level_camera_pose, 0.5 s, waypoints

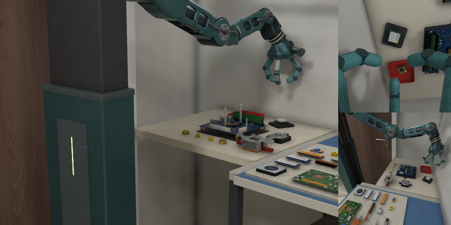R 397 341 1905, 2 100 0, -99 2 -13, 45, tips 0 -31 136, 27 15 136, -27 16 136. Base. Camera 496, 0 23 97, 100 1 0
R599585726502600500401502487045t500500500i500500500m500500500 B500500500

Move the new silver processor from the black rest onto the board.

R601586724500600500400500493045t500501500
